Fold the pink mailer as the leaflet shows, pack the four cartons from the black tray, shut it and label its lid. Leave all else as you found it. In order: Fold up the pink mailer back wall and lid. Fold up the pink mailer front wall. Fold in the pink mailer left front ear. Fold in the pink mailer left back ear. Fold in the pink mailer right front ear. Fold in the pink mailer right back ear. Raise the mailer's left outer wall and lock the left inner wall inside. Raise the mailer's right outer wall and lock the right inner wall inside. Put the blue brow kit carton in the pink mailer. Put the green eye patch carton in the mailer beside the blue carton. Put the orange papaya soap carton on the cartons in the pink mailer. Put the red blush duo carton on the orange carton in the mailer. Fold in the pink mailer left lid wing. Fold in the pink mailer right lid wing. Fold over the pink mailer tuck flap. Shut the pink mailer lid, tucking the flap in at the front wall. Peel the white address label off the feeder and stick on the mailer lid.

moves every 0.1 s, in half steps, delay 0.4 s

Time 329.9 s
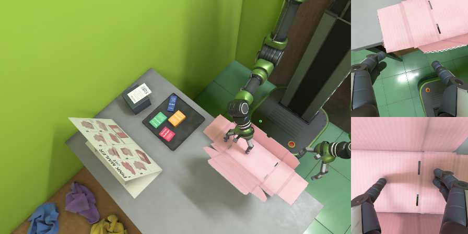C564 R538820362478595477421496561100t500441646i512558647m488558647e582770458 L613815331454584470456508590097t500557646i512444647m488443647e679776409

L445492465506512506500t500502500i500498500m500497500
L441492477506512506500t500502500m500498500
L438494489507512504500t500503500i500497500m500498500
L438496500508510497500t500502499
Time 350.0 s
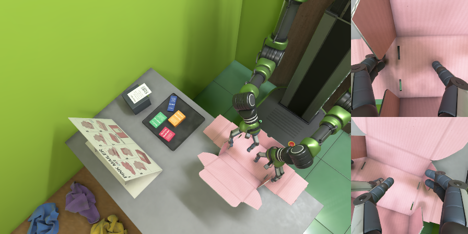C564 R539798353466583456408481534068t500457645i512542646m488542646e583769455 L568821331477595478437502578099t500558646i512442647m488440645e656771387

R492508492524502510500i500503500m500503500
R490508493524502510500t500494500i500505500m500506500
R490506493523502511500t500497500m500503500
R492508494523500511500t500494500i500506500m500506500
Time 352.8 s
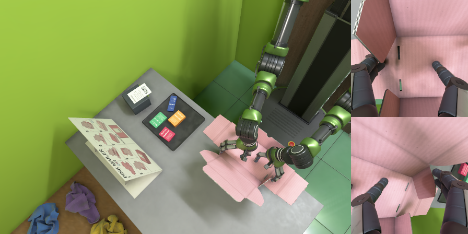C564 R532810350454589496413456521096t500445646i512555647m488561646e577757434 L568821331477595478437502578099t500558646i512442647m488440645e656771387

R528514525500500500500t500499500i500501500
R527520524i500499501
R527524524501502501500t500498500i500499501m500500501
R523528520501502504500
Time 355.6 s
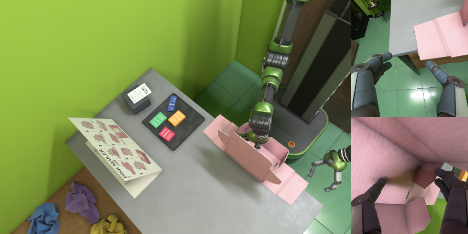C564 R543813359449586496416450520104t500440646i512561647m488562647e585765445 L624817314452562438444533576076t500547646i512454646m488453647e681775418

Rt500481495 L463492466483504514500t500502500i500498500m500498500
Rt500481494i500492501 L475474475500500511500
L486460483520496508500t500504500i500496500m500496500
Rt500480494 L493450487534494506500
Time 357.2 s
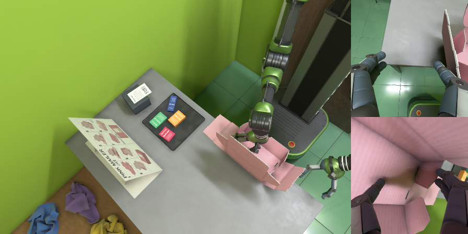C564 R543813359448585496416449520106t500438645i512561646m488562646e586765445 L612804310450576458429492570103t500562645i512442646m488442647e677776402

L472488520541472496500t500503500i500498500m500498500
L470488524541472496500t500502500m500498500
L469488525541470496500t500503500i500498500m500497500
L467488527541470496500t500502500m500498500
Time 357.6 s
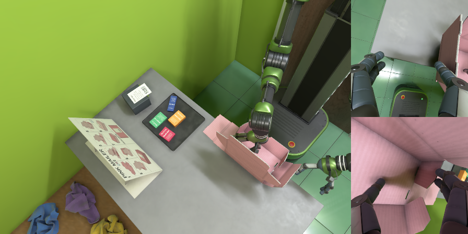C564 R543813359448585496416449520106t500438645i512561646m488561647e586765445 L609801313457585470419479555107t500564645i512439646m488440647e675775398

Rt500478494 L466488528541470496500t500503500i500498500m500498500
L465490530541470496500i500498500
L463490531540468494500t500503500i500497500m500497500
Rt500478493i500492502m500499500 L460492534538468496500t500503500m500498500
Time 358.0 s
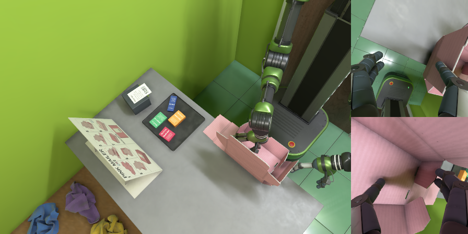C564 R543813359448585496416449520106t500438645i512561647m488561647e586765445 L604799317463592484411470535112t500566645i512437646m488437647e673775396

L463492534535470496500
L473496524527478499500
Rt500478492 L484498513516488499500
Rt500486496i500495501 Lt500500499
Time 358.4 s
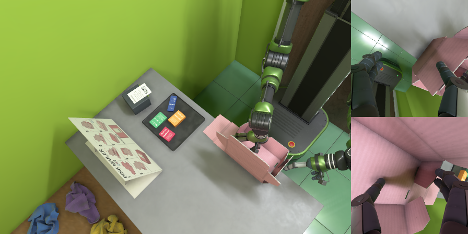C564 R543813359448585496416450520105t500438646i512560647m488561647e585765445 L599797323467595499406468512116t500568646i512434646m488434647e671774394

Rt500499500i500496501m500497501
Rt500503501m500496501
Rt500503501i500495501
Lt500499500
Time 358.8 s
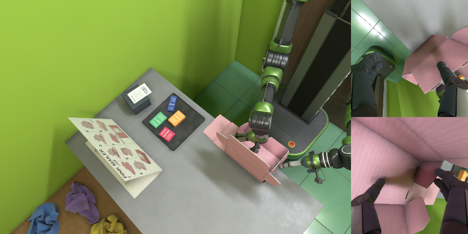C564 R543813359448585496416450520106t500438646i512561647m488561647e586765445 L596796326468594507405468499118t500569646i512434646m488434647e671774394

Rt500499500i500493501m500496500
Rt500497499m500497500 L493502501t500499501
Rt500496499i500494501
Ri500493501
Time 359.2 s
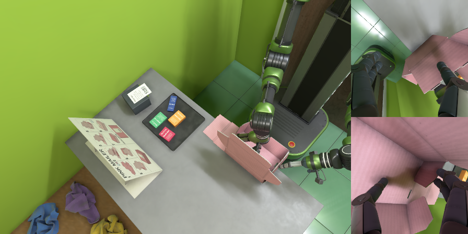C564 R544814358448586496416450520099t500445647i512563646m488559647e586765445 L596797326468594507405468499117t500568645i512434646m488434647e671774394

Rm500498500
Ri500494501
Rt500496500
hold
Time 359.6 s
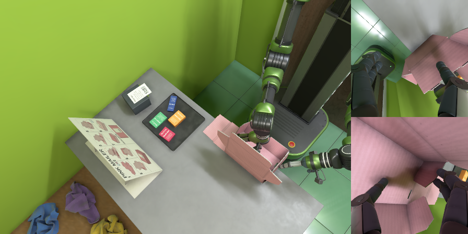C564 R544814358448585496416449520099t500445646i512563646m488559647e586765445 L596797326468594507405468499116t500567646i512434646m488434647e671774394

L493504510504492501500t500503499i500498500m500498500
Rm500499500 L487508524511482508500
Rt500496500 L482512538518470516500t500506499i500496500m500496500
L477512545521464518500t500506499
L477512548523462520500t500508499i500495500m500495500
L476514550523462520500t500507499m500497500
L472520551520464517500t500508498i500495499m500495499
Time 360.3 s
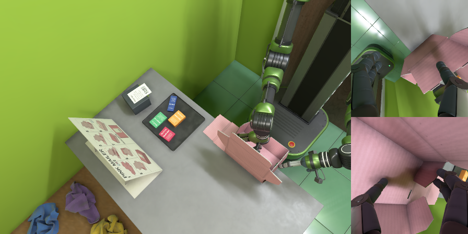C564 R544814358448585496416450520099t500444645i512563645m488559647e586765445 L595797328465593508406466493119t500568645i512432646m488432646e672775397

L465526552516466516500
L463528551511472511500t500503499i500499500m500498500
L463526545510476507500
L466522537508482503500t500493503m500501500
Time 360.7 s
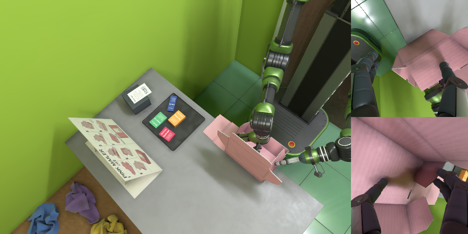C564 R544814358448585496416450520100t500444645i512563645m488559647e586765445 L591799336453588511415458469126t500577645i512427646m488427646e678776407

L470516527507486499500t500483506i500507503m500508503
L475512517t500475507i500514504m500515504
L482508507t500465507i500523506m500524506
L486506500500502500500t500472504m500519504
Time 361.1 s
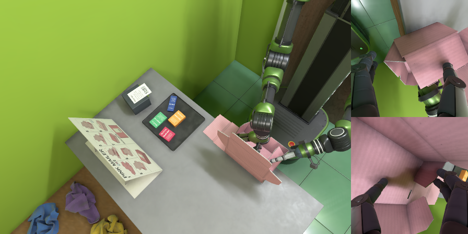C564 R544814358448585496416450520100t500444645i512563645m488559647e586765445 L586803344446584509424456452126t500581643i512425646m488424646e683775414

L490506496497504500500t500470501i500521504m500520503
L490504493496506501500t500479499i500515502
L490504493496506501500t500482497i500515500m500513499
L489504492496506501500t500487496i500513498m500510498
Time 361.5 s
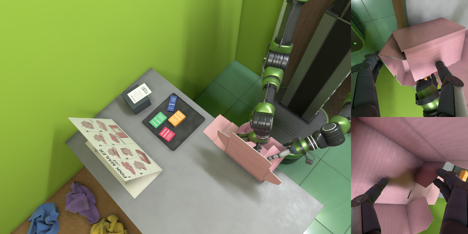C564 R544814358448585496416450520100t500444645i512563645m488559647e586765445 L583804346445583508427457448099t500557650i512439650m488442651e684775414

L489504492496504501500t500475487i500529490m500525490
L490502490497504503500t500483491i500522492m500518492
L492500492497504503500t500504498i500503496m500498497
L490500490496504504500t500512503i500500499m500493501
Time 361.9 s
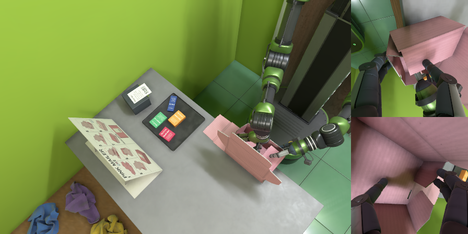C564 R544814358448585496416450520100t500444645i512563645m488559647e586765445 L582804346445583508426455450060t500534649i512455652m488459652e683776413

L490500490494504503500t500524504i500491500m500482502
L490502490494504503500t500515503i500498500m500493501
L490504490496506501500t500521501i500491500m500488500
L489504492496506501500t500512501i500497500m500495500
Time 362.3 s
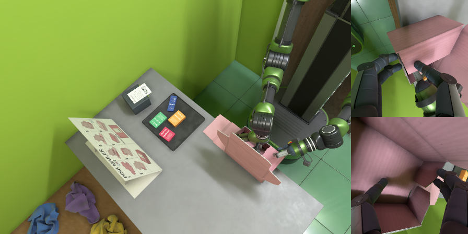C564 R544814358448585496416450521100t500444645i512563645m488559647e586765445 L581804345443582508425453453035t500522642i512466647m488473646e682776412

L489502492496506504500t500518499i500488500m500488500
L489504494499506496500t500511499i500492500m500493500
L486510497503510483500
L484514499508512469500t500497500m500500499
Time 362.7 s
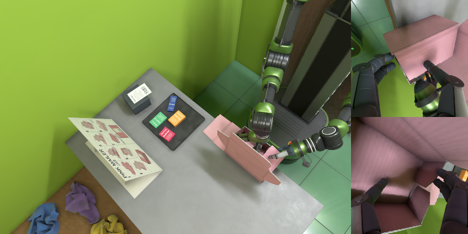C564 R544814358448585496416450521100t500444645i512563645m488559647e586765445 L580804344442581507425450456068t500544646i512458647m488460647e681776411

L486518500513514459500t500494501
L487518499513512453500m500501500
L490518499510510451500t500494500
L494518497507508451500
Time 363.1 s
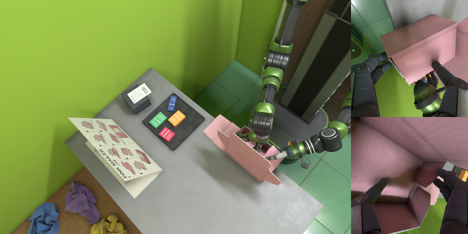C564 R544814358448585496416450520100t500444645i512563645m488559647e586765445 L578805343446583509422453459090t500557645i512448647m488452647e678776408

L496516496504508451500t500495500
L499512493496512456500t500495500i500505500m500505500
L500510492484520467500t500488500i500511500m500510499
L501508490473528479500t500490500i500510500m500508499
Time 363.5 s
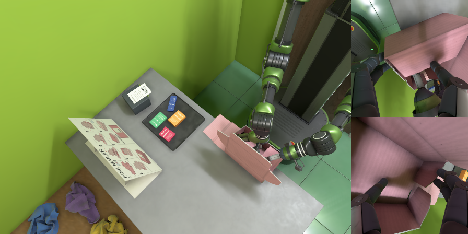C564 R544814358448585496416450520100t500444645i512563645m488559647e586765445 L577808343468593517410477462085t500552645i512447647m488453647e669775399

L501504487467534484500t500496500i500506500m500501500
L503504486465536487500t500506500i500499500m500491500
L501504484463536489500t500508500i500498500m500489500
L500504486466536492500t500508500i500499500m500490500
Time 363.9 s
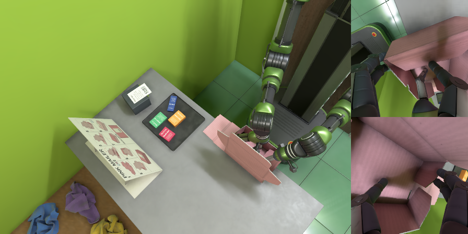C564 R544814358448585496416450520100t500444645i512563645m488559647e586765445 L578810342491598515405496470074t500546645i512450646m488459646e663773394

L499506484467536493500t500505500i500499500m500493500
L494504486470538496500t500500501i500502500m500501500
L489504483472538497500
L486506483475540500500t500495500i500505500m500505500
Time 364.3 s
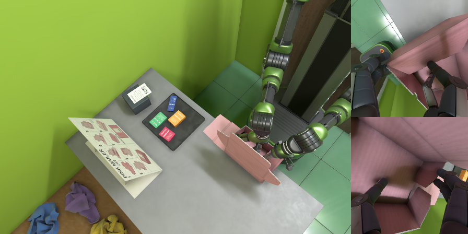C564 R544814358448585496416450521100t500444645i512563645m488559647e586765445 L579810340499600497401499489082t500550645i512450647m488452646e663774396

L483506480477540500500m500505500
L483506480477540500500t500496500i500505500m500506500
L483506480477540500500t500495500i500504500m500505500
L484508482477540503500t500495500i500505500m500505500
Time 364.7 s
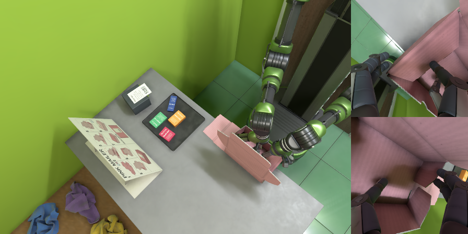C564 R544814358448585496416450521100t500444645i512563645m488559647e586765445 L578810337499598480401501511083t500551646i512451646m488450646e663774397

L484508482480538506500t500495500i500505500m500505500
L484508484482536507500t500495500i500505500m500505500
L483508486484534507500t500495500i500505500m500505500
L484508487486532508500t500495500i500505500m500505500
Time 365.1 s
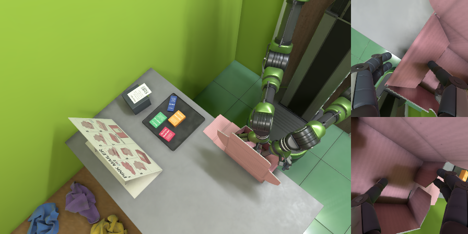C564 R544814358448585496416450521100t500444645i512563645m488559647e586765445 L576810334492595469406503533073t500547645i512456646m488456646e664774397

L484510487487532510500t500500501i500505500m500505500
L486510489487532510500t500494500
L484510487486532508500
L484510487486530508500t500492499i500503500m500503500
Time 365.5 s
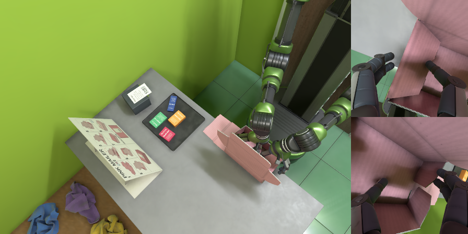C564 R544814358448585496416450521100t500444645i512563645m488559647e586765445 L573811331481591462414504551063t500542645i512462646m488462646e665774397

L486510486487528510500t500493500i500504500m500504500
L487510487490522510500t500494500i500504500m500504500
L490512487493510510500t500494500i500504500m500504500
L493514487494500508500t500494499i500505499m500504499
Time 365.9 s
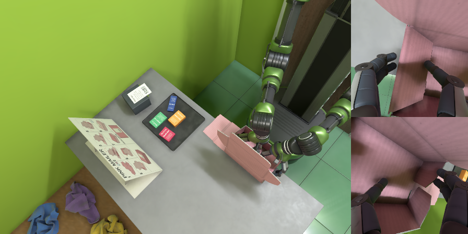C564 R544814358448585496416450521100t500444645i512563645m488559647e586765445 L571812330469586460424503565056t500538645i512466647m488465646e665774396

L496516487496494510500t500494499m500504499
L496516487497492511500t500495499i500504499m500504499
L496516487499492510500t500495500i500503500m500503500
L497512489501494510500t500496500m500503500
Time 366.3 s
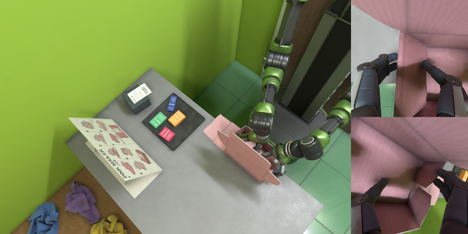C564 R544814358448585496416450521100t500444645i512563645m488559647e586765445 L569814328460582459432503573046t500533645i512470647m488470646e666774396

L499508490504496510500t500496500i500503500m500503500
L500506492507498510500t500496500i500503500m500503500
L501504490507500510500t500496499
L503504492508500508500t500495499i500502500m500502500
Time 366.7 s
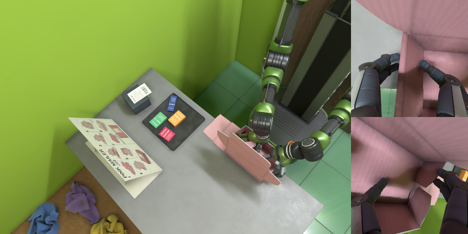C564 R544814358448585496416450521100t500444645i512563645m488559647e586765445 L569816326457579457429500570038t500529645i512474646m488474646e667774397

L501502493508500508500t500494499i500503500m500503500
L501502493510500510500t500494499m500503500
L500502494513500513500t500493499i500503500m500504500
L501500496516500516500t500492498i500504499m500504499
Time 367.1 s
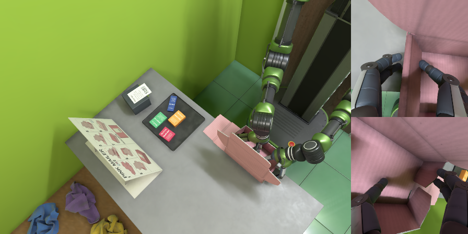C564 R544814358448585496416450521100t500444645i512563645m488559647e586765445 L569816325453578459429493570034t500528645i512477646m488477645e668774397

L501500496517500517500t500491498i500505499m500505499
L501498496518500518500t500490498i500505499m500505499
L501498496518500518500t500491498i500505499m500505499
L501498496518500518500t500490498i500505499m500506499
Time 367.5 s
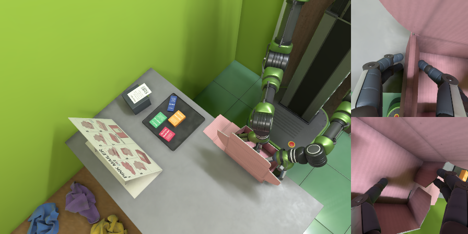C564 R544814358448585496416450521100t500444645i512563645m488559647e586765445 L569817324448577464429485569028t500525645i512480646m488480645e668774396

L501498496517500517500t500489497i500505499m500507499
L501498496514500514500t500488496i500505499m500508498
Lt500487495i500505498m500510497
Lt500485495i500505499m500511497
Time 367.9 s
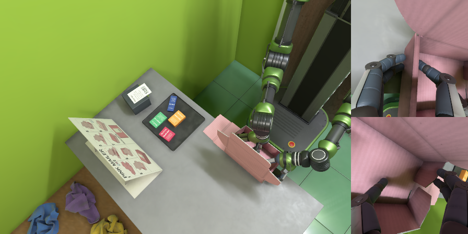C564 R544814358448585496416450521100t500444645i512563645m488559647e586765445 L570816324441575472432471567020t500521644i512485645m488483645e668774395

Lm500512496
Lt500484494i500505499
Lt500483493i500506498m500513496
L497498497503498503500
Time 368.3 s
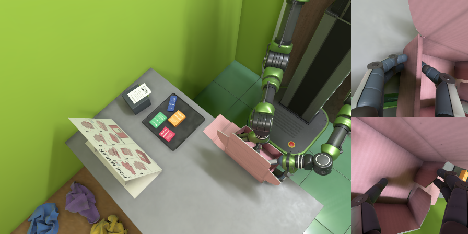C564 R544814358448585496416450521100t500444645i512563645m488559647e586765445 L570816324435573477434462565018t500521645i512488644m488483645e668774394

L497498497504498504500t500481492i500506497m500514495
L500498497506500508500
L500496497508500511500t500480491i500507497m500516494
L500496497511500511500
L499496496511500511500t500478491i500508497m500517494
L499496496511500511500
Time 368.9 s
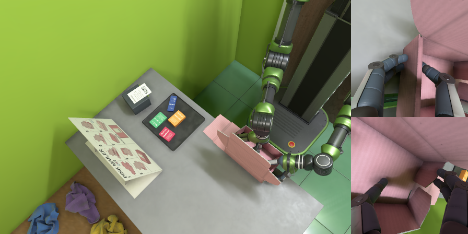C564 R544814358448585496416450521100t500444645i512563645m488559647e586765445 L570816324435572477434460564017t500521645i512489644m488483645e668774394

Lt500477490i500509497m500519493
L500496497507498507500t500475488m500520492
hold
Lt500474488i500509496m500522492
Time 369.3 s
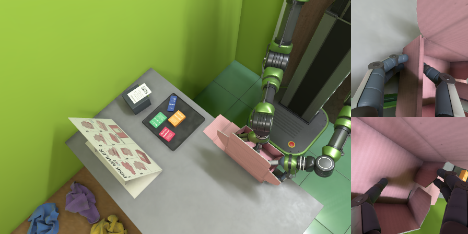C564 R544814358448585496416450521100t500444645i512563645m488559647e586765445 L570816323431570481437454562018t500521645i512489644m488482646e668774393

Lt500473487i500510496m500522491
hold
L494498500497500497500t500485494i500505498m500512496
L492500503487500487500t500501500i500501500m500501500
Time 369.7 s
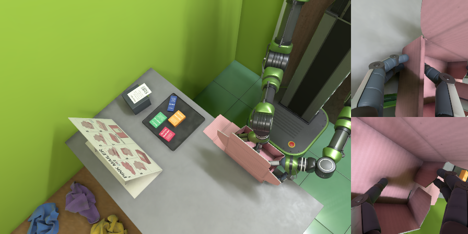C564 R544814358448585496416450521100t500444645i512563645m488559647e586765445 L570816323430569482437452561018t500521645i512490644m488482646e668774393

L489502506479500476500i500499500m500499500
L487504510472500469500
L486508511467502465500
L486510511466502463500
L487512510466500463500
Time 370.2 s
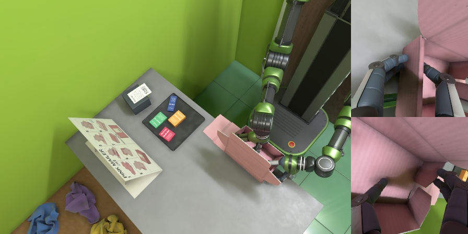C564 R544814358448585496416450521099t500445645i512563645m488559647e586765445 L570816323434572478435459564020t500522645i512489645m488482646e668774394

L489514508466500463500i500504499
L490516507466500463500i500506499
L490518507466500463500t500498500i500508498m500501500
L492514506472500469500t500490497i500507498m500506498
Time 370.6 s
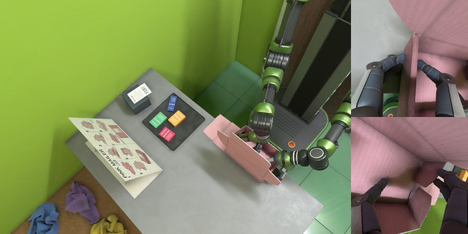C564 R544814358448585496416450520099t500445645i512563645m488559647e586765445 L569817324448578464429485569023t500523645i512484645m488481646e667774396

L494510503482500479500t500479492i500516494m500515495
L497508500t500471485i500524489m500521491
L500506497t500474487i500526488
Lt500476489i500527488m500520492
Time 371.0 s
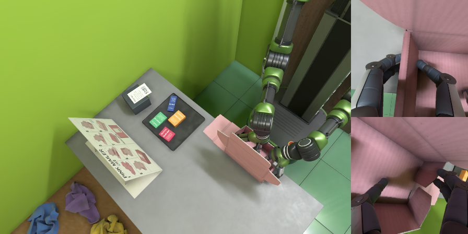C564 R544814358448585496416450521099t500445645i512563645m488559647e586765445 L568819325464578449428511569024t500523645i512482646m488481646e666774397

L500502500t500484493i500526488m500519492
L500502503t500488496m500517493
L501502501
L500502500
